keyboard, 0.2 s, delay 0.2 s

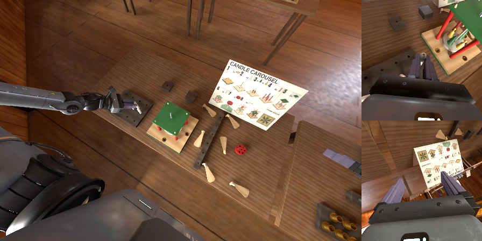R 590 471 37, -12 71 70, -91 -35 20, 94. L -276 627 345, 71 64 28, 36 0 -93, 13. Base. Head 30 69. Camera 772, 0 93 36, 100 0 0

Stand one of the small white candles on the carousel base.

L> d39 f17 s14 e2 x4
